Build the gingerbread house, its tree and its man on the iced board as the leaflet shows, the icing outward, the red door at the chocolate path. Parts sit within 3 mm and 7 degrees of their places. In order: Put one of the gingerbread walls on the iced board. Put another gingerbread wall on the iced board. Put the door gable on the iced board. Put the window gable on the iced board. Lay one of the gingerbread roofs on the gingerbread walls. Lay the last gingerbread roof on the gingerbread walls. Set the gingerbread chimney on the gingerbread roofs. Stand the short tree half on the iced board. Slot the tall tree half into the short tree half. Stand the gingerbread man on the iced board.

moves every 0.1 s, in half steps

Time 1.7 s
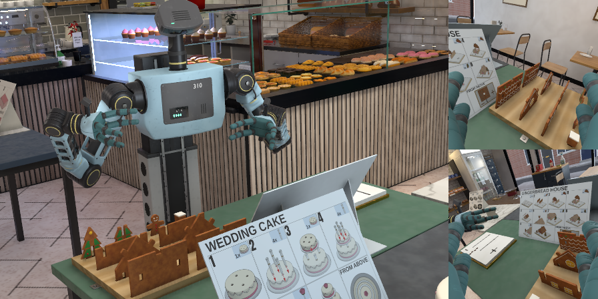C516 R424604674598507479478528407112t519434631i519566631m481566631r481434631e372656738 L516622695462507408408482536112t519566631i519434631m481434631r481566631e543657812

R500498502 L500498502
R501492504 L500494502
R501480504e500482498 L500480502e500482500
R499462504e500464500 L500462502e500464500
R498446502e500448500 L499444504e500448500
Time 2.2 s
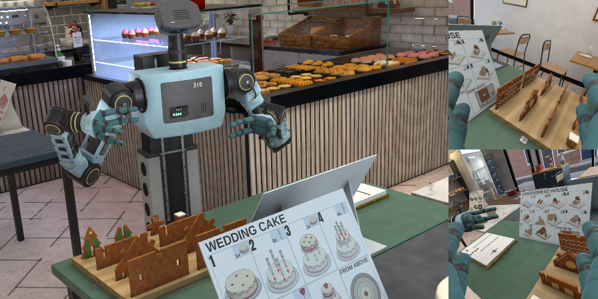C516 R424602674598507479478528407112t519434631i519566631m481566631r481434631e372654737 L516619695462507408408482536112t519566631i519434631m481434631r481566631e543655811

R498440502e500442500 L499440504e500442500
R500448502e503444504 L499448504e499444504
R500464502e503462504 L500464502e499460504
hold
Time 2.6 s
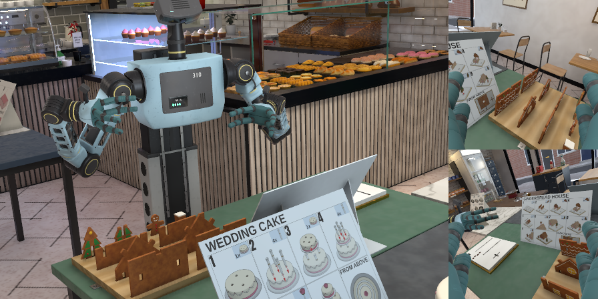C516 R424594674598507479478528407112t519434631i519566631m481566631r481434631e372646737 L516611695462507408408482536112t519566631i519434631m481434631r481566631e543646812

hold
hold
hold
hold
L494494503499502504500
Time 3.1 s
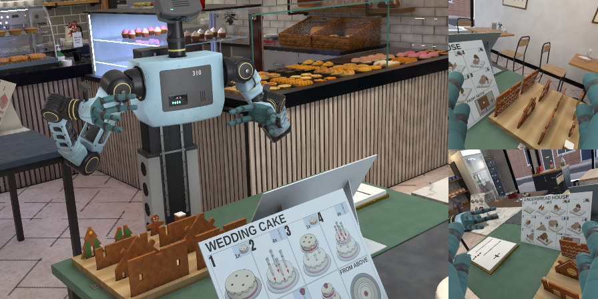C516 R423593674598507479478528407112t519434631i519566631m481566631r481434631e372645738 L516610695462507408408482536112t519566631i519434631m481434631r481566631e543645812

L488484500496504515500e501500496
L478468500493510528500e503500491
L467450500489514544500e504500485
L464432500486520561500e503500481
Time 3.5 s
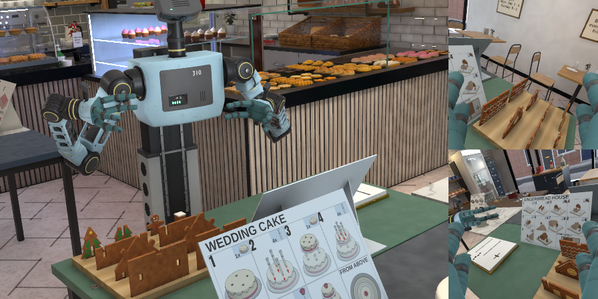C516 R424593674598507479478528407112t519434631i519566631m481566631r481434631e372645738 L512605695458498409414470541112t519566631i519434631m481434631r481566631e543645811

L464416500485524580500e504500477
L471404499486526598500e505500471
L485396496492528615500e506498466
L506396489496530631500e507498460
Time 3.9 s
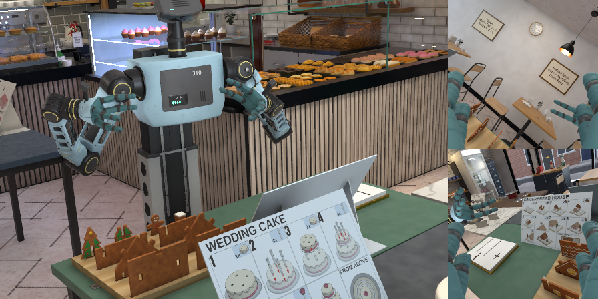C516 R423593674598507479478528407112t519434631i519566631m481566631r481434631e372645738 L508590694454469417446436554112t519566631i519434631m481434631r481566631e544645807

L531408478505530643500e507496456
L554430462515528656500e506496452
L571466443529526666500e506494450
L580514421544524671500e505492446
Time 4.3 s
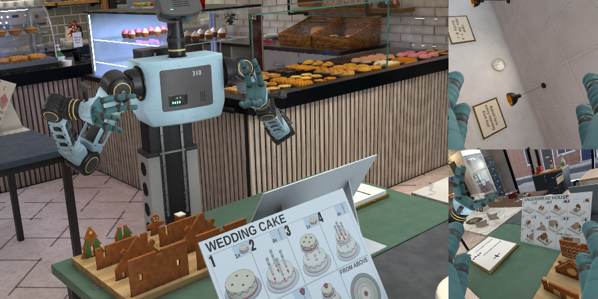C516 R423593674598507479478528407112t519434631i519566631m481566631r481434631e372645738 L516579688478446419519416551112t519566631i519434631m481434631r481566631e545645800

L577572403561520674500e505490446
L561630396577516673500e509486448
L542682403593514671500e514482453
L521722423602510669500e519480460
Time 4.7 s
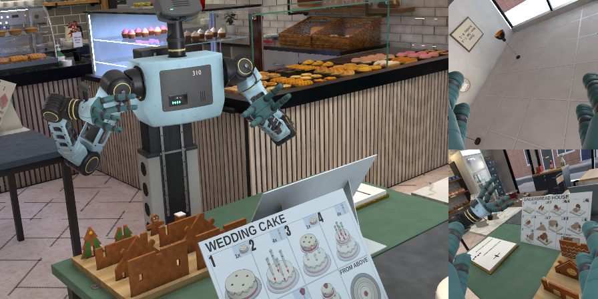C516 R423593674598507479478528407112t519434631i519566631m481566631r481434631e372645738 L527598672508476403587455519112t519566631i519434631m481434631r481566631e546643792

L509742456609504670500e525476471
L503742491609494672500e529474483
L503724528605482673500e536474496
L503696554601468673500e538474506
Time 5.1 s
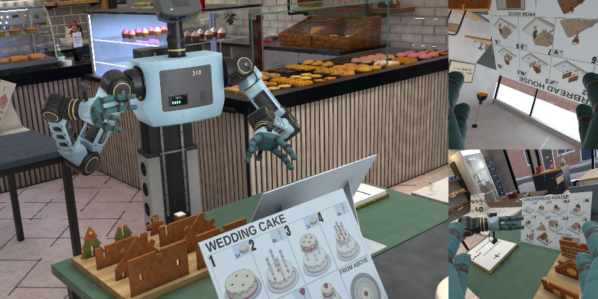C516 R423593674598507479478528407112t519434631i519566631m481566631r481434631e372645738 L528636670504538408592535518112t519566631i519434631m481434631r481566631e549640789

L505660574596454668500e539474514
L503624585595444660500e537474516
L497588590591440651500e534474519
L493556588589438637500e532474519
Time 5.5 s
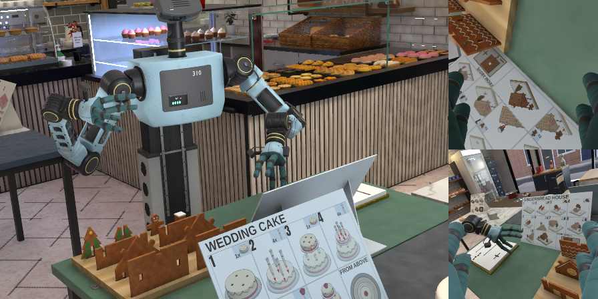C516 R423593674598507479478528407112t519434631i519566631m481566631r481434631e372645738 L527657683477571433529570565112t519566631i519434631m481434631r481566631e555637792

L490528583584442623500e530476519
L489506575580446610500e525478516
L489488567572454597500e523480514
L492478558563460582500e518482513
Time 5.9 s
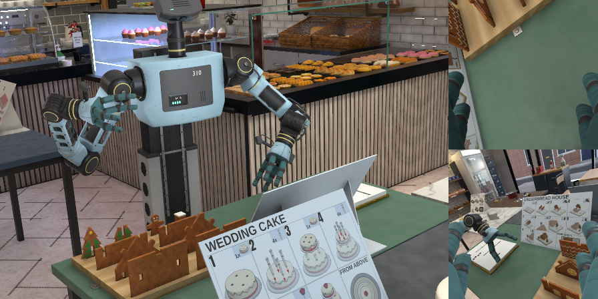C516 R423593674598507479478528407112t519434631i519566631m481566631r481434631e372645738 L524658695450573453472537588112t519566631i519434631m481434631r481566631e559633795

L494472548554468568500e516484511
L494472538544476555500e512488508
L497476527533482541500e509492505
L499482518523488526500e505494503
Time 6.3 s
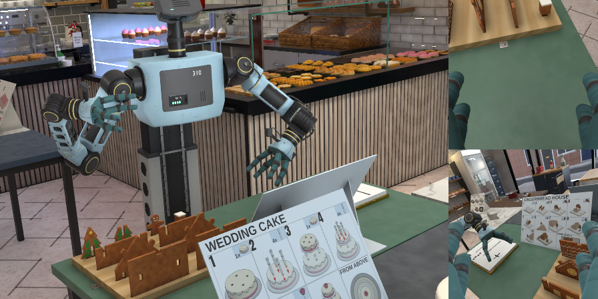C516 R424593674598507479478528407112t519434631i519566631m481566631r481434631e372645738 L523654700435566462454505588112t519566631i519434631m481434631r481566631e561631797

L500490510513494514500e502496502
hold
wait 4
L498498502
L499498504
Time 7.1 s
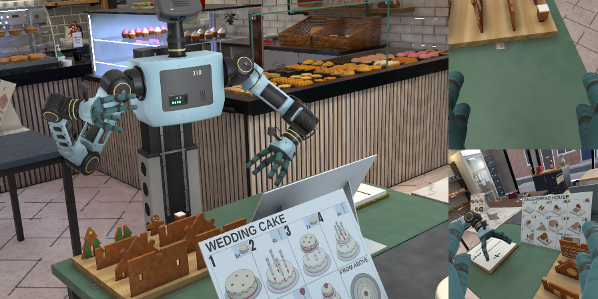C516 R424593674598507479478528407112t519434631i519566631m481566631r481434631e372645738 L523654701433565463452500588112t519566631i519434631m481434631r481566631e561630797

hold
hold
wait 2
R503496504500498498500
R511486506503494491500
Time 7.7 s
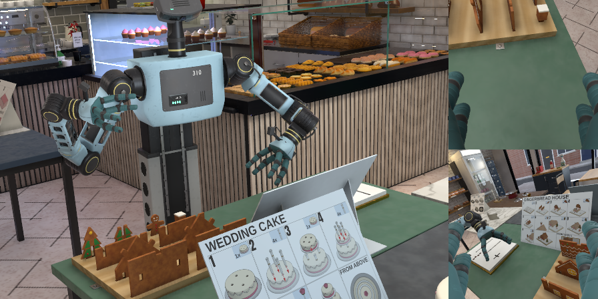C516 R424593674598507479478528407112t519434631i519566631m481566631r481434631e372645738 L523653701433565463452500588112t519566631i519434631m481434631r481566631e562630797

R526472510507488481500e500500488
R541454513515478469500e499498482
R553436515523468455500e498496476
R560420518535460443500e502494467
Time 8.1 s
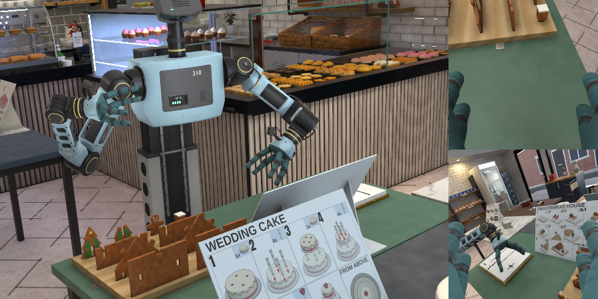C516 R429587676599495489491536407112t519434631i519566631m481566631r481434631e372645735 L523653702433565463452500588112t519566631i519434631m481434631r481566631e562630797

R564406517547450433500e504494463
R563398509567442428500e505492457
R562396493586436424500e506490450
R562406469609430426500e507488448
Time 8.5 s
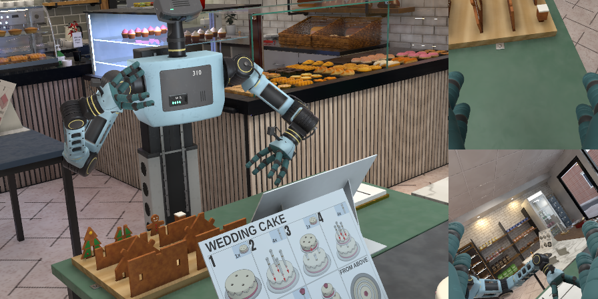C516 R439572678591460510533558425112t519434631i519566631m481566631r481434631e372643728 L523653701433565463452500588112t519566631i519434631m481434631r481566631e562630797

R571430439630424433500e507486446
R589470405653422443500e507482446
R617526376676420459500e507478446
R653598362694422481500e503474447
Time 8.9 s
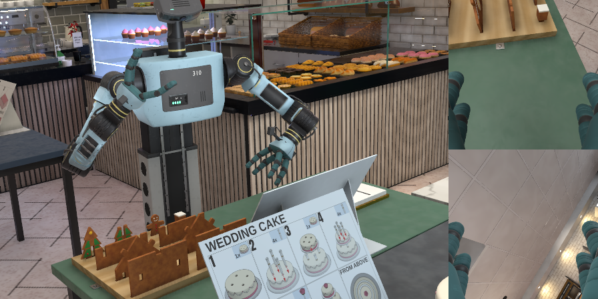C516 R450562666569428501572569499112t519434631i519566631m481566631r481434631e374640720 L523653701433565463452500588112t519566631i519434631m481434631r481566631e562631797

R684668379698424504500e496464442
R693710422684428529500e484442430
R671724468659436550500e465412417
R617730486640450561500e447380414
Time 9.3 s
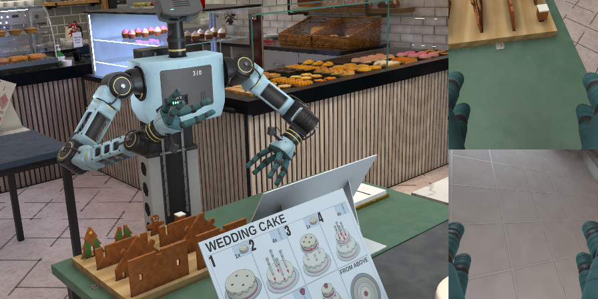C516 R479588650581450468551532580112t519434631i519566631m481566631r481434631e373634710 L523654701433565463452500588112t519566631i519434631m481434631r481566631e562630797

R549738469659468560500
R497738448697490547500
R474712456728512529500e491454471
R474668488738528514500e515494483
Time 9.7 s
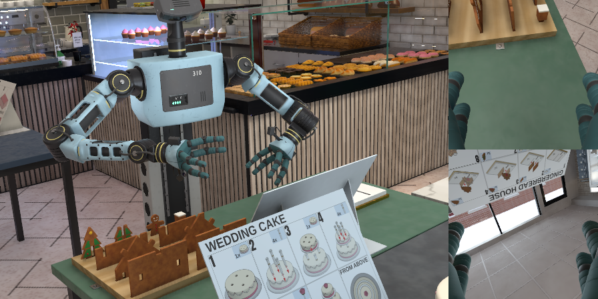C516 R485625643592509461539460583112t519434631i519566631m481566631r481434631e367619701 L523653702433565463452500588112t519566631i519434631m481434631r481566631e562631797

R482620527727538507500e531518489
R485580555708542507500e537530494
R484552574690542510500e540532495
R480530585671538515500e538530495
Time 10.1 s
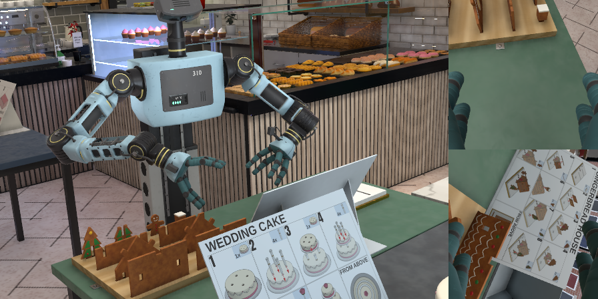C516 R482643649584551480550414489112t519434631i519566631m481566631r481434631e371622700 L523653701433565463452500588112t519566631i519434631m481434631r481566631e562630797

R477514589654534520500e536528496
R473500588636528525500e534524496
R472490584618522526500e532522498
R471484576600518527500e528518499
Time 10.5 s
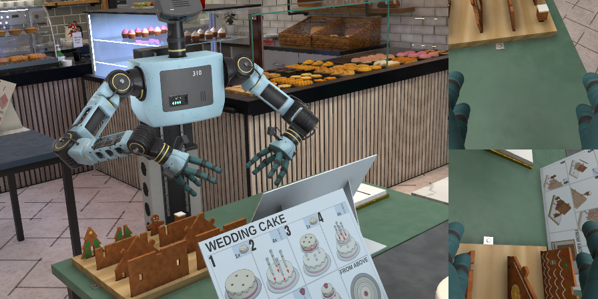C516 R478645663576564512550455426112t519434631i519566631m481566631r481434631e375626700 L523653701433565463452500588112t519566631i519434631m481434631r481566631e562631797

R471484566582512526500e526516500
R475484553563508524500e522514498
R481486540546506518500e518510499
R486490525528504511500e512506498
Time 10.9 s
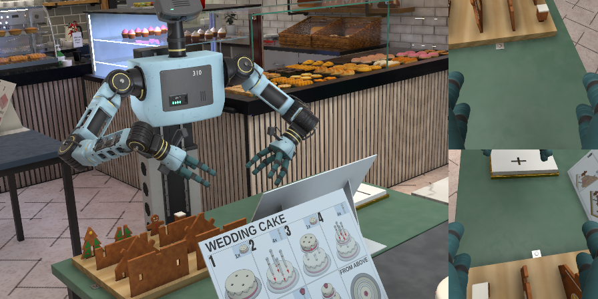C516 R474642672569565533549493413112t519434631i519566631m481566631r481434631e378628700 L523654702433565463452500588112t519566631i519434631m481434631r481566631e562630797

hold
R495498507507500503500
hold
hold
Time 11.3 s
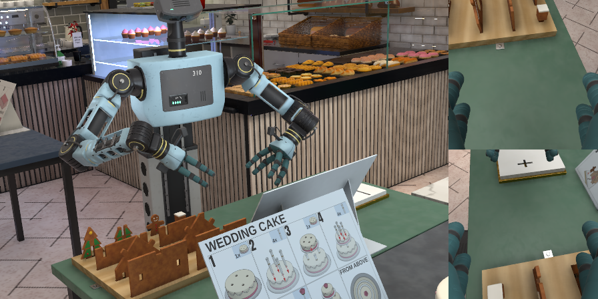C516 R473642674567564537548500412112t519434631i519566631m481566631r481434631e379629700 L523653702433565463452500588112t519566631i519434631m481434631r481566631e562630797

hold
hold
hold
hold
R499498504
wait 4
L500500500t500488500i500512500m500512500r500488500
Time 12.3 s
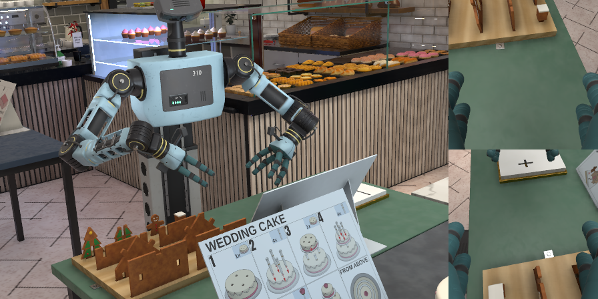C516 R473642674567564537548500412112t519434631i519566631m481566631r481434631e379629700 L523653702433565463452500588112t519566631i519434631m481434631r481566631e562630797

L500500500500500502500
Lt500489500i500511500m500511500r500489500
Lt500489499i500510499m500510499r500490499
Lt500489500i500511500m500511500r500489500
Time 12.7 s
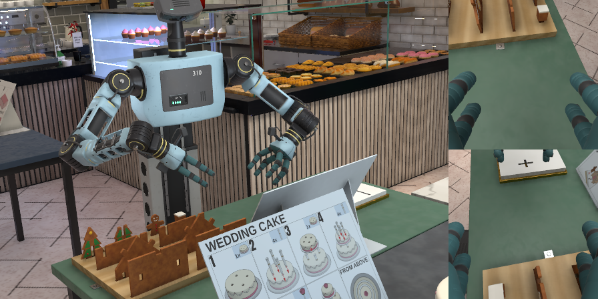C516 R473642674567564537548500412112t519434631i519566631m481566631r481434631e379629700 L523654701432564464452499588089t519552631i519447631m481447631r481553631e561631797

Lt500489500i500511500m500511500r500489500
Lt500488500i500512500m500512500r500488500
Lt500488500i500511500m500511500r500489500
Lt500488500i500511500m500511500r500489500
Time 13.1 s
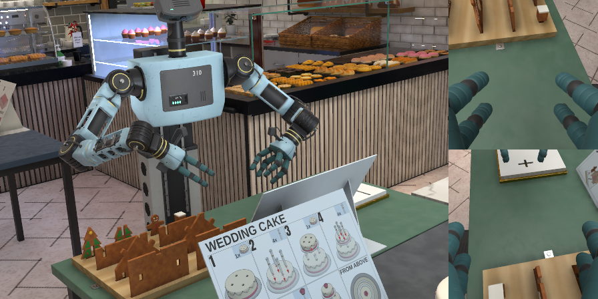C516 R473642674567564537548500412112t519434631i519566631m481566631r481434631e379629700 L523654701432564464452499588061t519537631i519460631m481460631r481540631e561631797

Lt500488500i500512500m500512500r500488500
Lt500488500i500512500m500512500r500488500
Lt500495500i500512500m500512500r500488500
Lt500494500i500506500m500506500r500494500 B500499500
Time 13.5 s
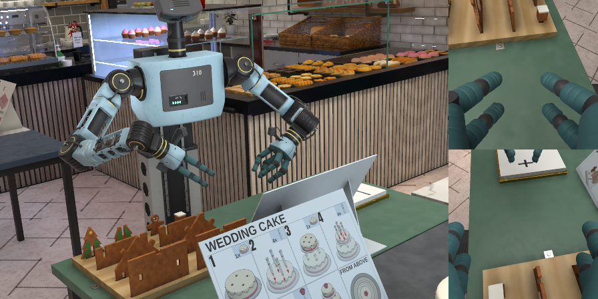C516 R473642674567564537548500412112t519434631i519566631m481566631r481434631e379629700 L523654701432564464452499588034t519524631i519473631m481473631r481527631e561631797

Li500506500m500506500r500494500 B501493502
Lt500497499i500504499m500504499r500496499 B501483505
Lt500493498i500512497m500512497r500488497 B502472508
Lt500498499i500503499m500503499r500497499 B503462510
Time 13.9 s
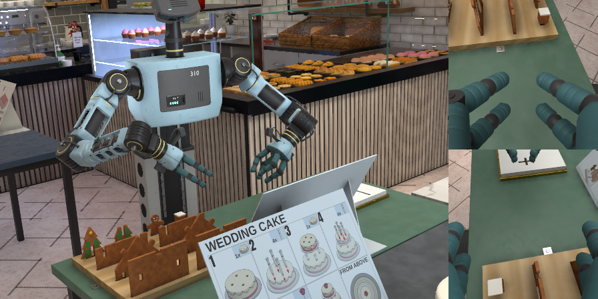C516 R470641672566565538549500413112t519434631i519566631m481566631r481434631e375629696 L520654699433564463451499587023t519519630i519480631m481480631r481520631e556631795

R491500497 Lt500495499i500507498m500507498r500493498 B504454512
Lt500503501i500497501m500497501r500503501 B505447514
B506441516
B506436517
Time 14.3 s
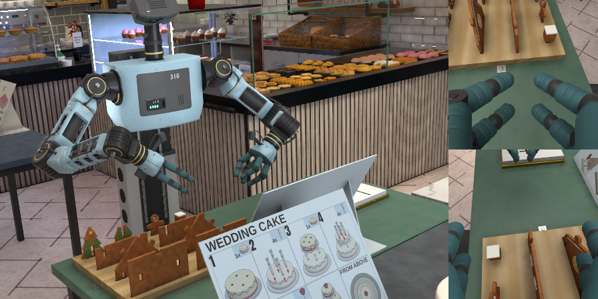C516 R457641660565565540552500415112t519434631i519566631m481566631r481434631e361629681 L506654690434564460448499585020t519519631i519482630m481482630r481518630e539631787

B506433518
B506431518
B507431518
B506433518
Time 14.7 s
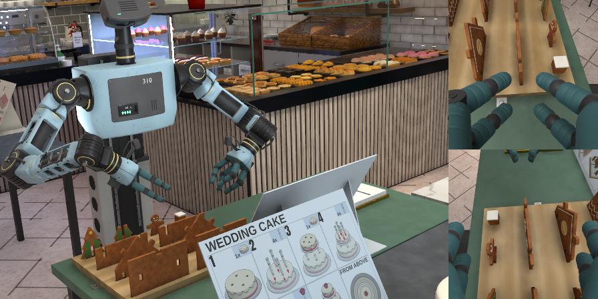C516 R440641644563564544557500418112t519434631i519566631m481566631r481434631e344629660 L487654677437564457443499582023t519520631i519481631m481481631r481519631e515631776

B506437517
B505443516
B505449514
B504457512
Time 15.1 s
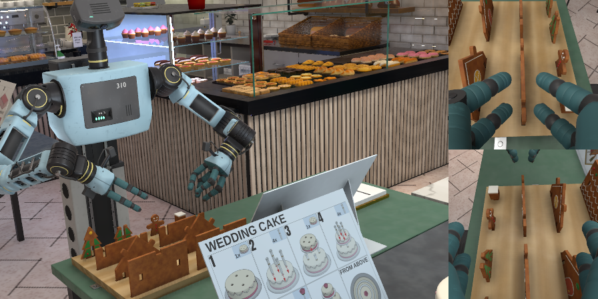C516 R426642630561564547561500420112t519434631i519566631m481566631r481434631e330629642 L472654665439564454440499580023t519520631i519481631m481481631r481519631e496631765

B503465509
L503500504 B502475506
B501485504
hold
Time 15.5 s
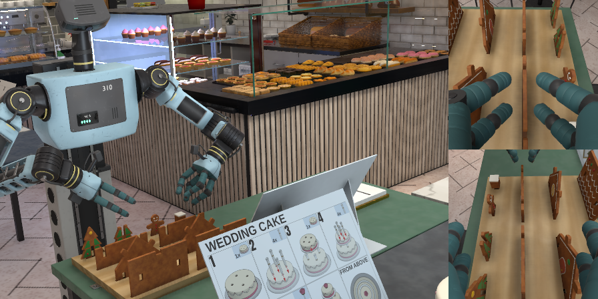C516 R420642623560564548562500422112t519434631i519566631m481566631r481434631e324629633 L465654659440564453438499578023t519520631i519481631m481481631r481519631e487631760

hold
hold
hold
hold
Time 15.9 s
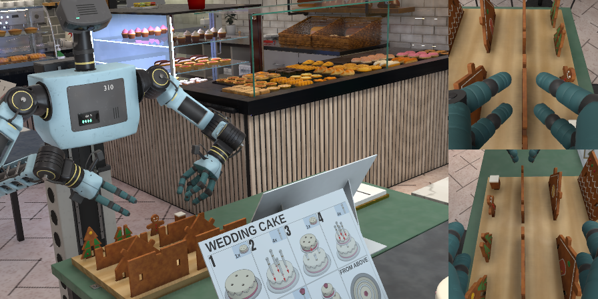C516 R421641624560565548562500422112t519434631i519566631m481566631r481434631e324629633 L466654659439564453438499578023t519520631i519481631m481481631r481519631e487631760

L496522503
L495548505
L492572503
L487582498498500498500
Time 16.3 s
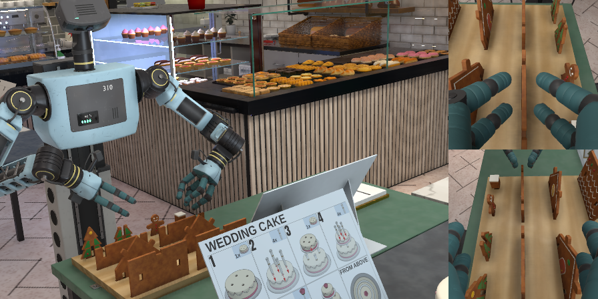C516 R420642624560564548562500422112t519434631i519566631m481566631r481434631e324629633 L465659659439564453438499578023t519520631i519481631m481481631r481519631e486632761

L483582493
L478576488t500499500
L476566488t500497499i500505499m500505499r500495499
L478556488t500497500i500502500m500502500r500498500
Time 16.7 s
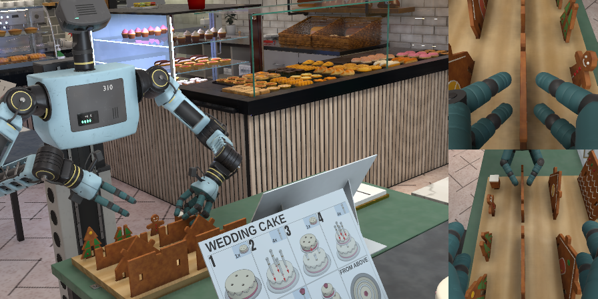C516 R420642624560564548562500422112t519434631i519566631m481566631r481434631e324629633 L463671658440564452438500578022t519519631i519481631m481481631r481519631e482636759

L484540491t500496499i500506498m500507498r500494498
Lt500499501i500500501m500500501r500500501
Lt500497500i500506499m500506499r500494499
Lt500497501i500502501m500502501r500498501
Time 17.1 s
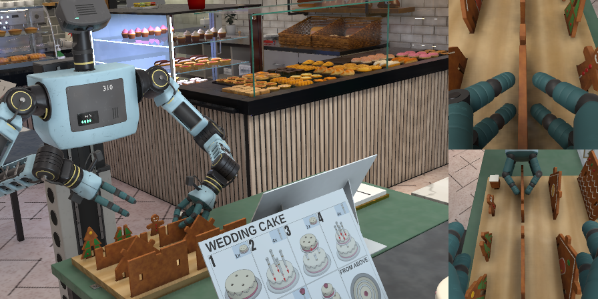C516 R420642624560564548562500422112t519434631i519566631m481566631r481434631e324629633 L461676656440564452438500578015t519516631i519485630m481485630r481515630e480637758

Lt500496501i500503501m500503501r500497501
Lt500496500i500503501m500503501r500497501
Lt500495500i500504501m500504501r500496501
Lt500494500i500505500m500505500r500495500
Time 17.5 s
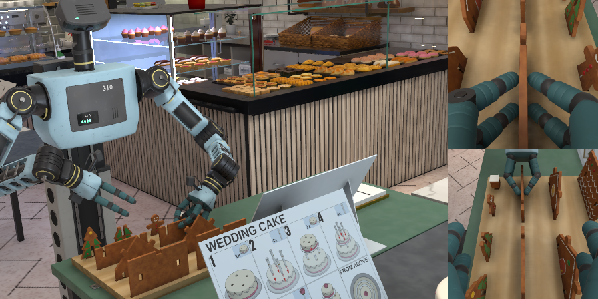C516 R420642624560564548562500422112t519434631i519566631m481566631r481434631e324629633 L461676656440564452438500578006t519511631i519489631m481489631r481511631e480638758

Lt500495500i500505500m500505500r500495500
Lt500497499i500505498m500505498r500495498
Lt500493496i500513494m500513494r500488494
Lt500489493i500520489m500519489r500481490
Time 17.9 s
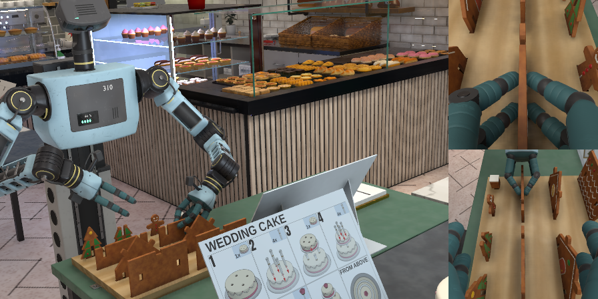C516 R420642624560564548562500422112t519434631i519566631m481566631r481434631e324629633 L461676656440564452438500578003t519509632i519490632m481491632r481510631e480637758

Lt500488493i500520489m500519489r500481489
Li500519490r500482490
Lm500518490
hold
hold
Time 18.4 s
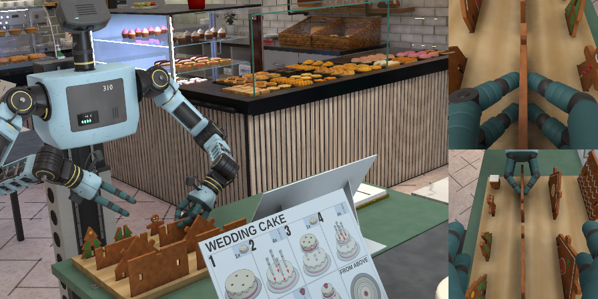C516 R420642624560564548562500422112t519434631i519566631m481566631r481434631e324629633 L461677656440564452438500578001t519509630i519491631m481491631r481509631e480638758

L500476502
L501454504
L507434507500496500500
L517428513500492500500
